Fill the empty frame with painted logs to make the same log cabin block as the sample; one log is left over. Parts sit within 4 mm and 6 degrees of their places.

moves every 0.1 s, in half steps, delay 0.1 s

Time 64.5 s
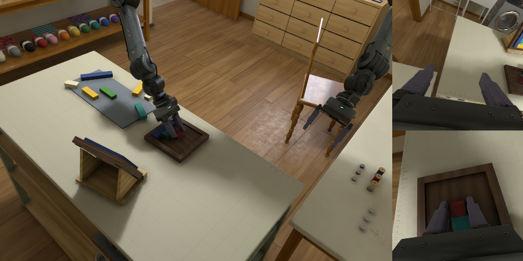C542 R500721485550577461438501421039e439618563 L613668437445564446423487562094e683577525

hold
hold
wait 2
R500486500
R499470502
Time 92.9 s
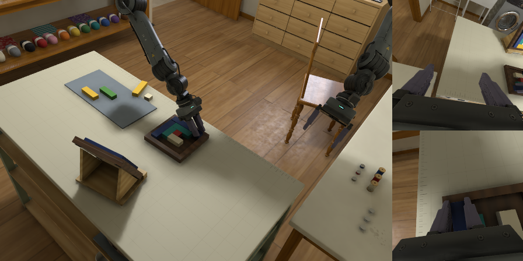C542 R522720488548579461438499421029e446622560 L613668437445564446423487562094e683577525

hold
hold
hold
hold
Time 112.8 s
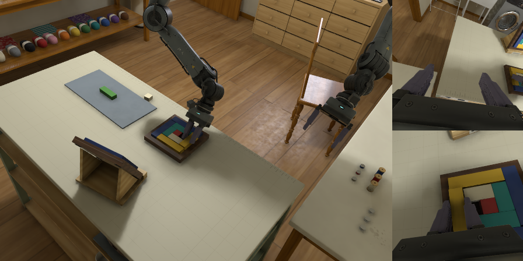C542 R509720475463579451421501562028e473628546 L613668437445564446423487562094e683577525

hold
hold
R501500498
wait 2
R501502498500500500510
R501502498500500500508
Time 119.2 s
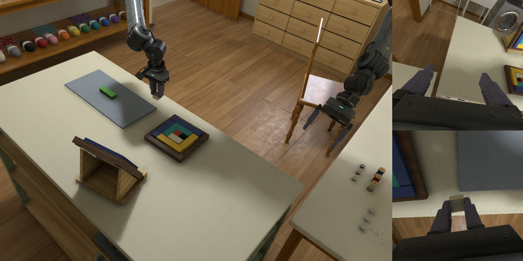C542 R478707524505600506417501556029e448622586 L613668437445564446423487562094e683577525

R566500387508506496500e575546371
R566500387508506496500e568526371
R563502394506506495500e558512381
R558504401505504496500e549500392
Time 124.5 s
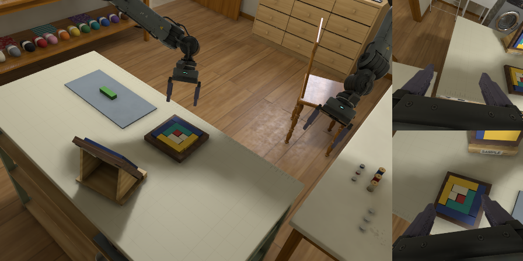C542 R501689494492582443401501515094e430597530 L613668437445564446423487562094e683577525

hold
hold
hold
hold
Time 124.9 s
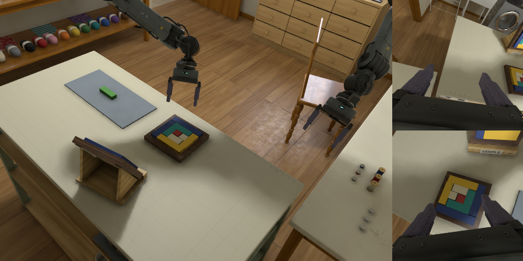C542 R501689494492582443401501515094e430597530 L613668437445564446423487562094e683577525

hold
hold
hold
hold
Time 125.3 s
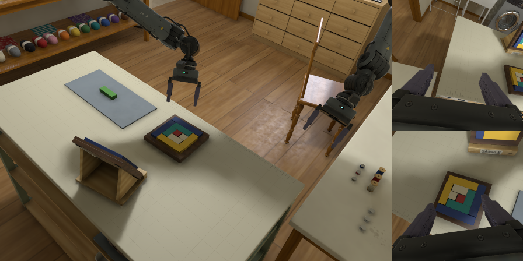C542 R501689494492582443401501515094e430597530 L613668437445564446423487562094e683577525

done
